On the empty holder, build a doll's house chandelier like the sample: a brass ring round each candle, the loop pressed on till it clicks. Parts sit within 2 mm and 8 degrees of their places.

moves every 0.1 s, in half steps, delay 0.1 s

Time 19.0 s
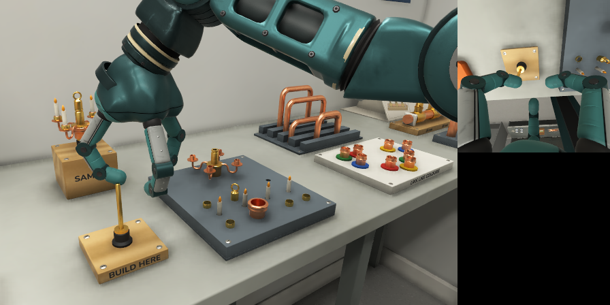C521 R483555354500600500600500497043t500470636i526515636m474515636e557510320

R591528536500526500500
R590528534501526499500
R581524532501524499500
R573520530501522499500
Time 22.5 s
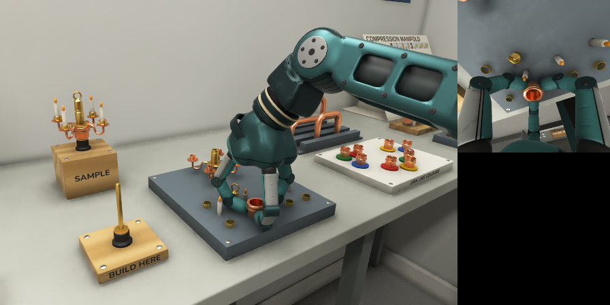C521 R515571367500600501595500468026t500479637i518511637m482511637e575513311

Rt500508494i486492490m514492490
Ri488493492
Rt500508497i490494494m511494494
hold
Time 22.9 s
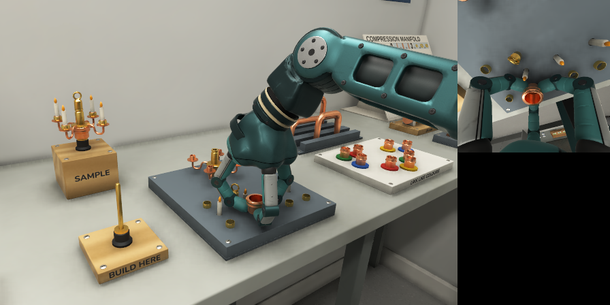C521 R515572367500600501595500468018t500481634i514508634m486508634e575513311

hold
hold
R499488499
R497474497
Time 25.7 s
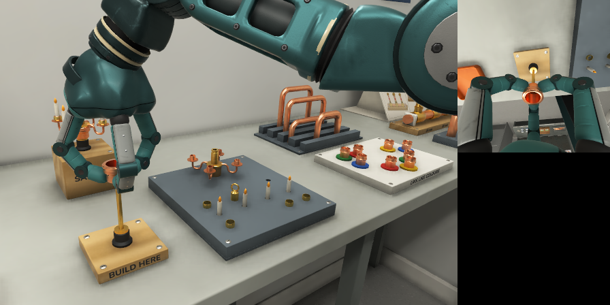C521 R470553349501600500600499498018t500481635i515508635m486508635e547506322

R500506500
R500506500
R500508500
R500508500
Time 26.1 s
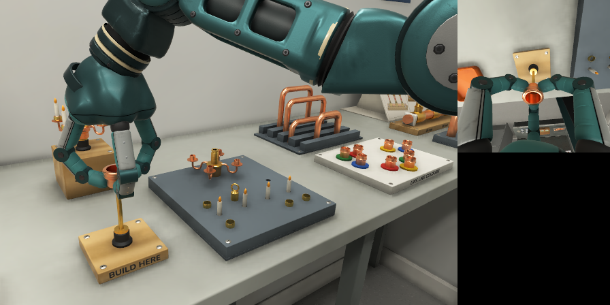C521 R470554349500600500600500498018t500482635i515508635m486508634e547506322

hold
R500504500
hold
hold
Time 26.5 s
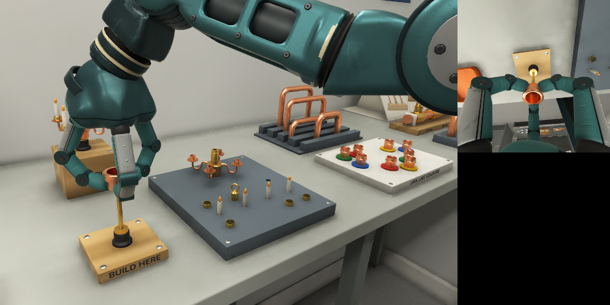C521 R470555349500600500600500498018t500482635i515508635m486508634e547506322

hold
R500508500
R500514500
R500522500
R500530500
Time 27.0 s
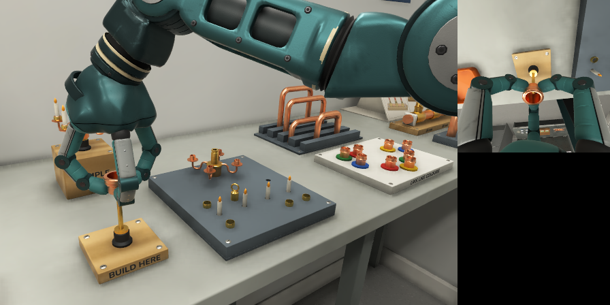C521 R470557349500600500600500498018t500482635i515508635m486508634e547506322

R500536500
R500538500
R500536500
R500532500
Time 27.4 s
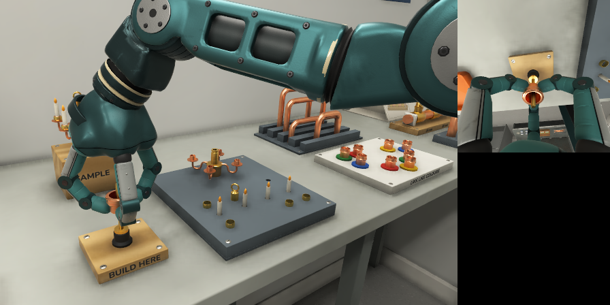C521 R470564349501600500600499498018t500482635i515508635m486508634e548506321

R500526500
R500522500
R500516500
R500510500
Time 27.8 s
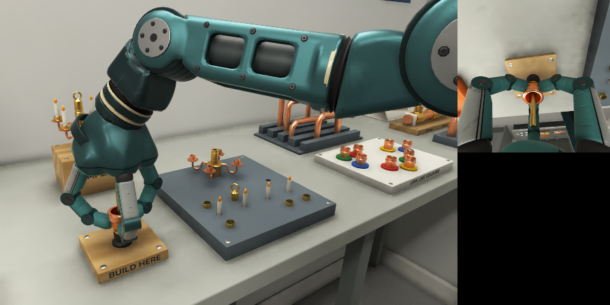C521 R470569349500600500600500498018t500482635i515508635m486508634e548506321

R500506500
R500504500
hold
hold
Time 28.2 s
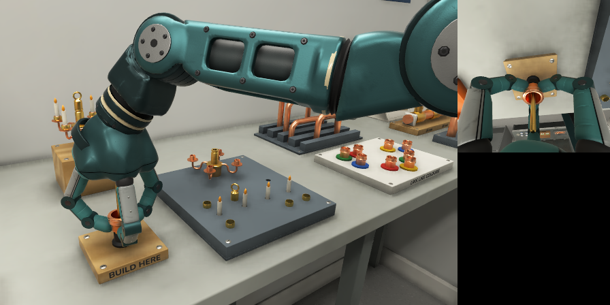C521 R470569349500600500600500498020t500480635i515509635m485509635e548506321

hold
Rt500504498i495496497m505496497
Rt500499500i499500500m501500500
Ri501500500m499500500
Rt500498500i501501500m499501500
Rt500498500i502501500m499501500
Rt500497500i502501500m498501500
Rt500491501i509505501m491505501
Rt500493501
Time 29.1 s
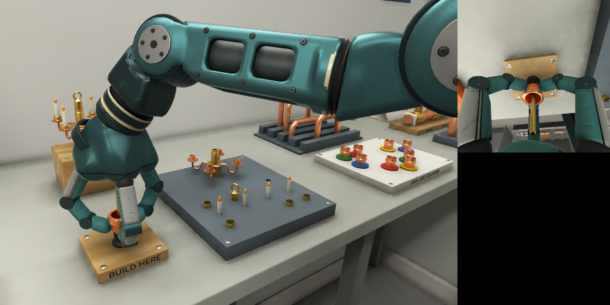C521 R470570349500600500600500498025t500477635i517510635m483510635e548506321

hold
hold
hold
hold
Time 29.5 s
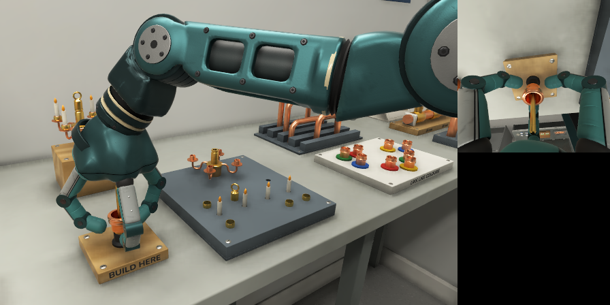C521 R470570349500600500600500498041t500471636i525515636m475514636e548506321

R500492500
R500478500
R501468501t500500501
R503464505
R511468521
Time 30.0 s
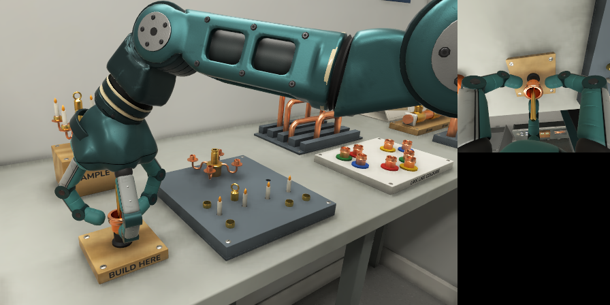C521 R470564349500600500600500498041t500471637i525515636m475514636e548506321

R520476541
R532484563
R540486581
R547488592
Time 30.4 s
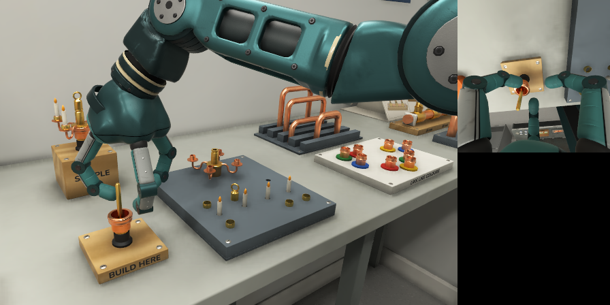C521 R476560361500600500600500498041t500471637i525515636m475514636e550506326

R549488599
R550490600
R551492599
R548494593
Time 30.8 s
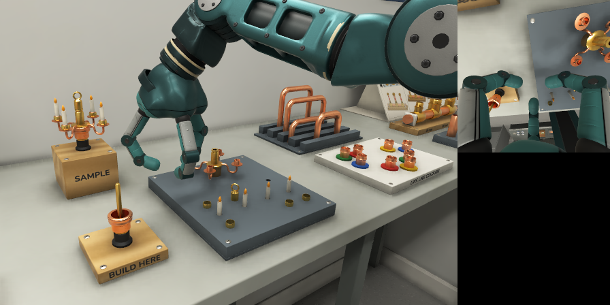C521 R485558380500600500600500498041t500471637i525515636m475514636e551504335

R543496584
R535498572
R529500558
R522500544
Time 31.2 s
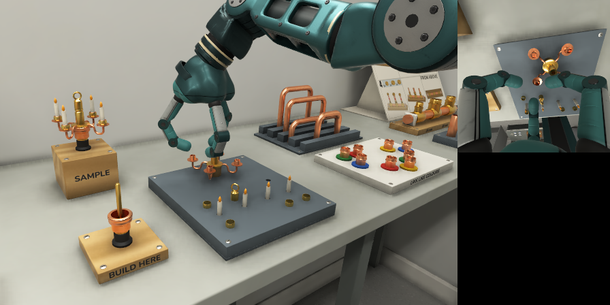C521 R495557398500600500600500498041t500471637i525515636m475514636e551500344

R514500529
R508500515
R505500507
hold
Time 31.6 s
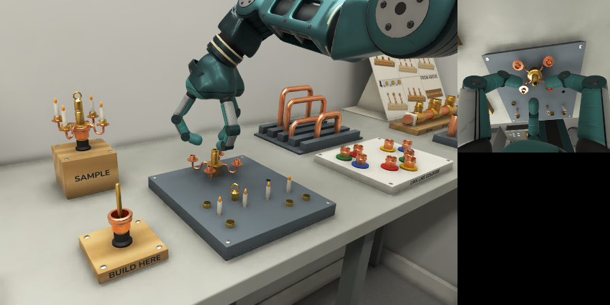C521 R497557402500600500600500498041t500471637i525515636m475514636e551499347

hold
hold
R499510499t500505500i496498501m504498501
R499520499
R499526499t500505499i496498500m504498500
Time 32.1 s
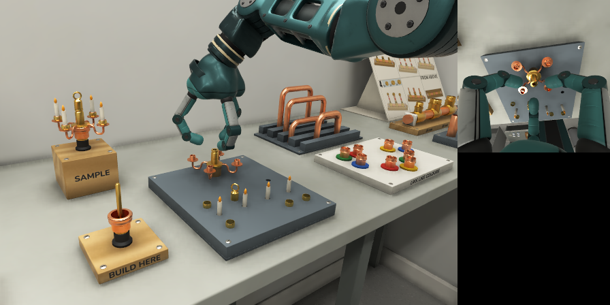C521 R497558402500600500600500498037t500474637i524514637m476514637e551499347

R500526500t500499499i499499499m501499499
R500520500t500502498i496497497m504497497
R500512500t500500501i498499500m502499500
R500506500t500501500i498499499m502499499
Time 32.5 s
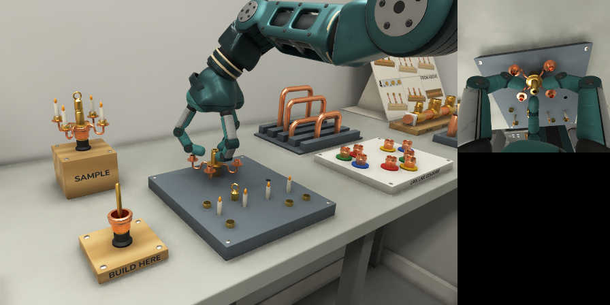C521 R497563402500600500600500498029t500476636i519511635m481511635e551499347

Rt500505498i493496497m507496497
Rt500501500i499500500m501500500
Rt500504498i495497498m505497498
Rt500500502i501500503m499500503
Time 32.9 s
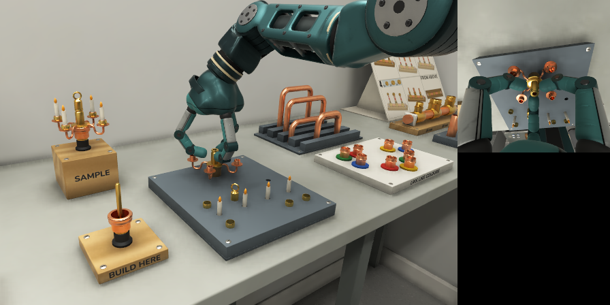C521 R497564402500600500600500498021t500480636i516509635m485509635e551499347

Rt500503501i498499502m502499502
Rt500503501i498499502m502499502
Rt500505501i496498501m504498501
Rt500504500i496498500m504498500
Rt500504500i496497500m504498500
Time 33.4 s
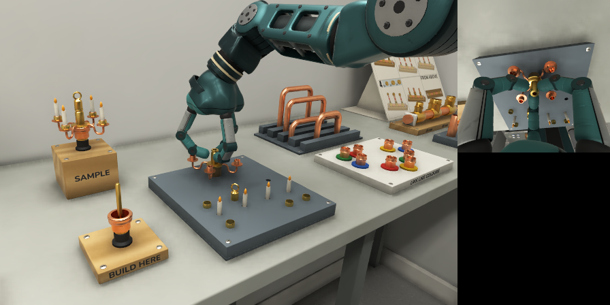C521 R497564402500600500600500498013t500484637i513507637m487507637e551499347

Rt500504500i500500499m501500500
Rt500504500i500500499
Rt500501499i497498498m503498498
Rt500502497i492495495m508496495
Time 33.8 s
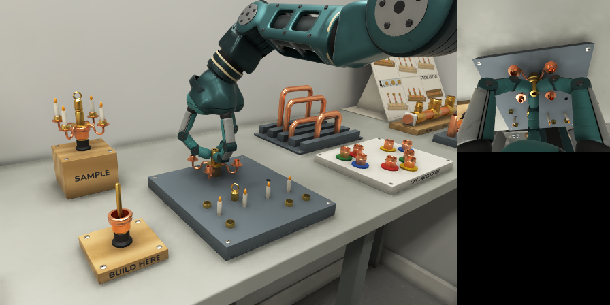C521 R497564402500600500600500498011t500487637i513507637m488507637e551499347

Rt500503496i490495494m509495493
Ri492496495m508496494
hold
hold
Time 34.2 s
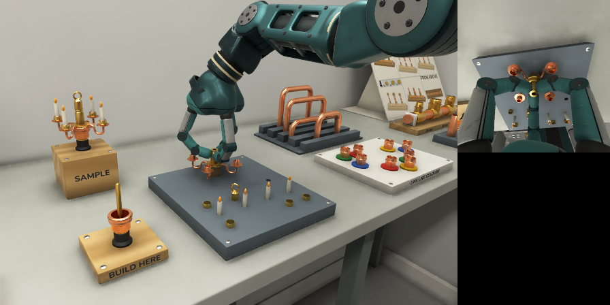C521 R497564402500600500600500498009t500487635i511506636m489506636e551499347

R499490499i492496495m508496495
R499478499t500504498
R499468499t500504497m508496494
R498462496m508496494
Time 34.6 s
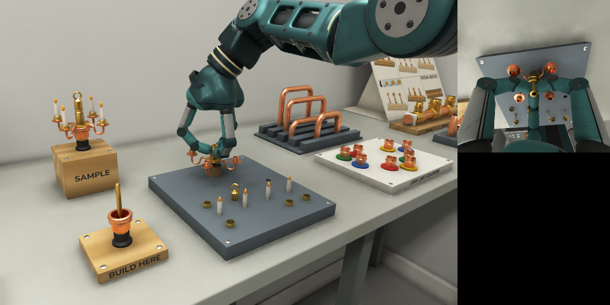C521 R497560402500600500600500498009t500487635i511506636m489506636e551499347

R493464483t500505497i491495494m509495494
R484468467500498500500i490495494
R474470448t500506496i490494493m510495492
R465468434500498500500
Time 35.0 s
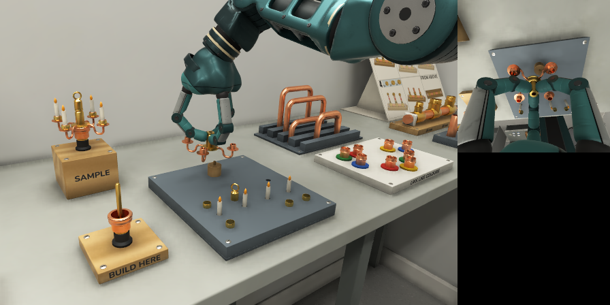C521 R493552394500600501600500499009t500487635i511506636m489506636e551501343

R458466420500496500500
R454464414m510495493
R455468409499496499500
R455470409
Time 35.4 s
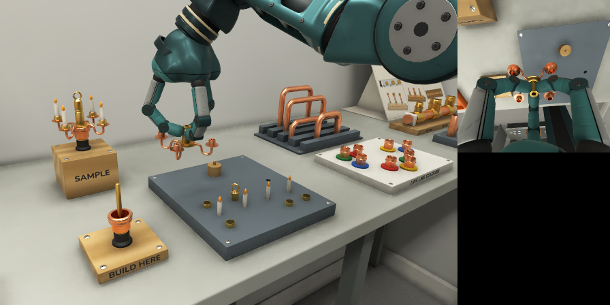C521 R484546378500600501600500501009t500487635i511506636m489506636e549504334

R454474411499496501500
R455476415499496501500
R460480422
R465486431500498500500
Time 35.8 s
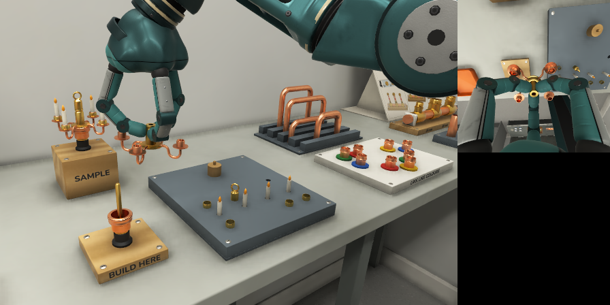C521 R475541360500600501600500504009t500487635i511506636m489506636e546504328

R471492445
R478494456500498500500
R484496470
R489498479499498501500
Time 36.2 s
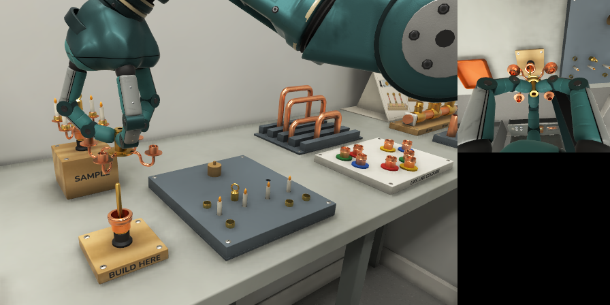C521 R470539350500600501600500505009t500487635i511506636m489506636e544504324

R495500490
hold
hold
hold
R501512501
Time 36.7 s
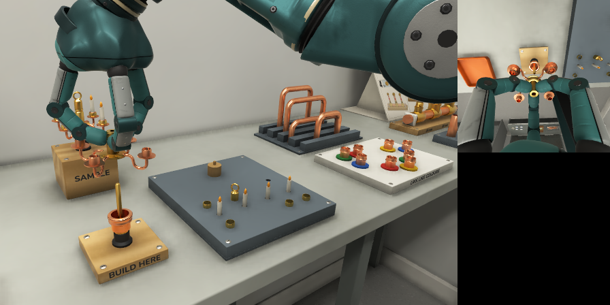C521 R469539349500600500600500506009t500487635i511506636m489506636e544504324

R503524503
R504532501
R503534500
R500528500
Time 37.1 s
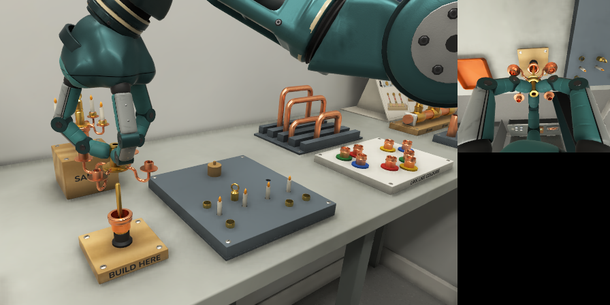C521 R470546349500600500600500506009t500487635i511506636m489506636e546505323

R500520500
R500514500
R500510500
R500508500
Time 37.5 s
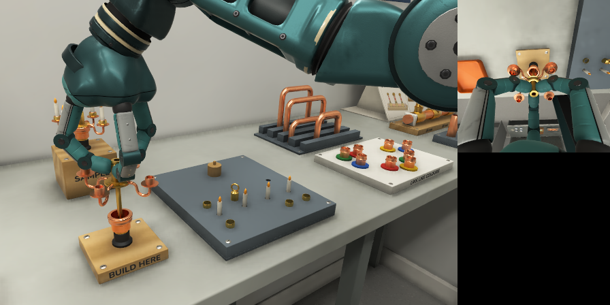C521 R470549349500600500600500506009t500487635i511506636m489506636e546506323

R500506500
R500506500
R500504500
hold
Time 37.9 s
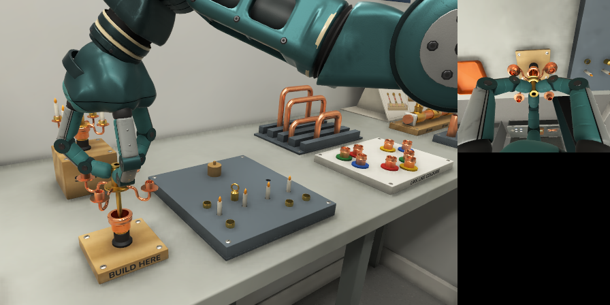C521 R470550349500600500600500506009t500487635i511506636m489506636e546506323

hold
hold
R500506500
R500512500
R501520499
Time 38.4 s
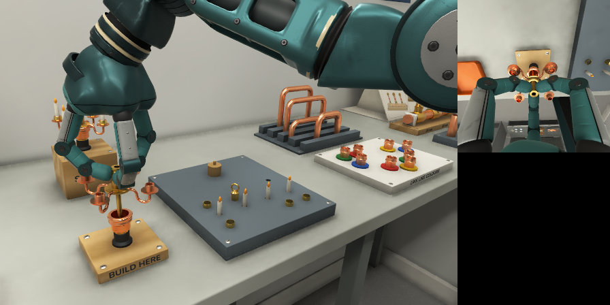C521 R470552349500600500600500506009t500487635i511506636m489506636e547506322

R500524500
R500526500
R500524500
R501520501
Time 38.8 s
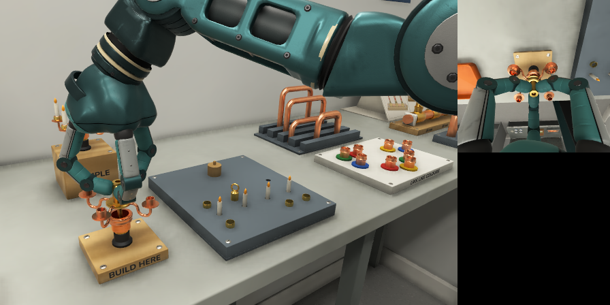C521 R470558349500600500600500506009t500487635i511506636m489506636e547506322

R500514500
R500508500
R500506500
R500504500
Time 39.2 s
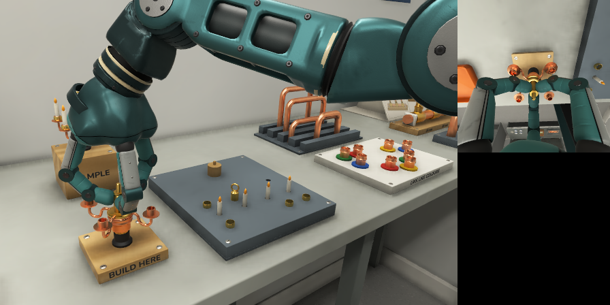C521 R470560349500600500600500506009t500487635i511506636m489506636e548506322

hold
R500502500
hold
hold
Rt500503499i495497497m506497497
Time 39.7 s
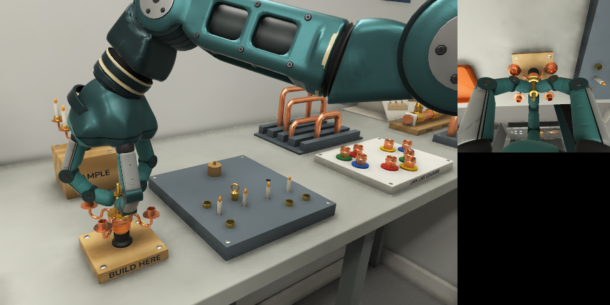C521 R470560349500600500600500506009t500487636i511507636m489506636e547506322

Rt500501500i499500500m501500500
Rt500499500i501500500m499500500
Rt500498500i501501500m499501500
Rt500497499i502501499m498501499
Rt500497500i502501500m498501500
Rt500494500i506503500m494503500
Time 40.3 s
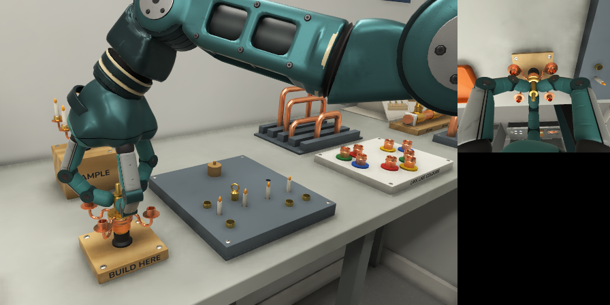C521 R470560349500600500600500506014t500484635i513508636m487508636e548506322

Rt500496501
hold
Ri501501500
hold
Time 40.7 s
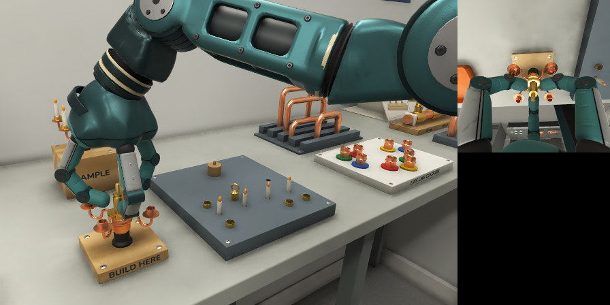C521 R470560349500600500600500506025t500480636i518510636m482510636e548506322

hold
R500492500
R500482500
R501468501
R506458502500502500500
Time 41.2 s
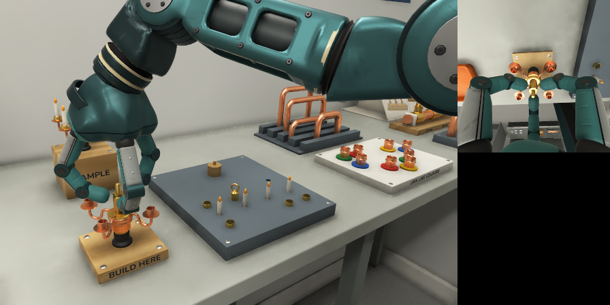C521 R470555349499600500600501506025t500480636i518510636m482510636e547506322

R517460505500504500500
R530474508499506499500
R546494514499506499500
R562514517501508499500
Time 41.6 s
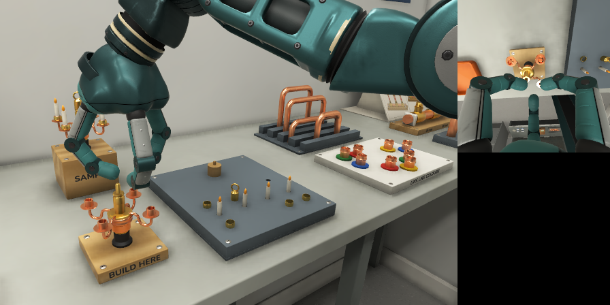C521 R478551351500600500600500501025t500480636i518510636m482510636e551508322

R573528520501510499500
R579538522500512500500
R578540521500512500500
R571538520500512500500
